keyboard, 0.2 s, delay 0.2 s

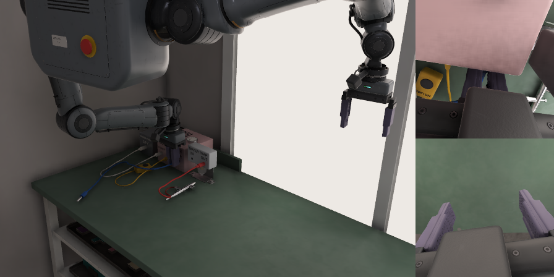R 396 421 1113, 0 100 0, 82 0 -57, 94. L -116 737 1569, 5 100 5, 71 0 -71, 12. Base. Camera 784, 0 38 92, 100 -1 0

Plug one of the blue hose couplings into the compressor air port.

R> d4 r2 w4 L> d1 w1 x12
